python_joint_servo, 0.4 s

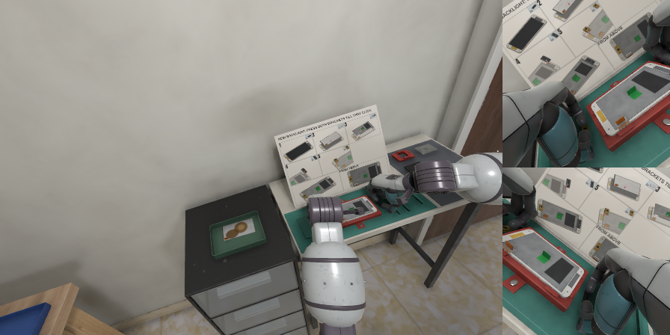R joints 55 49 -45 125 22 -87 66, 648 -212 1, 5 1 -100, 98 -21 5, 8, tips 24 37 133, 26 76 136, 8 54 85. L joints 55 16 -32 104 27 -81 12, 740 -2 0, 3 -5 -100, -88 47 -5, 0, tips 24 -43 133, 27 -73 135, 9 -53 85. Torso joints 474. Camera 353 385 729, 72 -32 -61, -55 -81 -21
right.servo_j([0.962, 0.854, -0.788, 2.176, 0.382, -1.526, 1.147])
right.gripper.move(0.008)
right.move_thumb(0.024, 0.037, 0.133)
right.move_index(0.026, 0.076, 0.136)
right.move_middle(0.008, 0.054, 0.085)
left.servo_j([0.963, 0.286, -0.566, 1.822, 0.470, -1.417, 0.211])
left.gripper.move(0.000)
left.move_thumb(0.024, -0.043, 0.133)
left.move_index(0.027, -0.073, 0.135)
left.move_middle(0.009, -0.053, 0.085)
torso.move(0.474)

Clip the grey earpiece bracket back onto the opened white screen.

right.servo_j([0.985, 0.851, -0.773, 2.190, 0.407, -1.560, 1.138])
right.gripper.move(0.000)
right.move_thumb(0.024, 0.041, 0.132)
right.move_index(0.027, 0.072, 0.134)
right.move_middle(0.008, 0.055, 0.081)
left.servo_j([0.984, 0.283, -0.550, 1.834, 0.499, -1.454, 0.218])
left.move_thumb(0.025, -0.045, 0.131)
left.move_index(0.028, -0.071, 0.134)
left.move_middle(0.009, -0.054, 0.082)
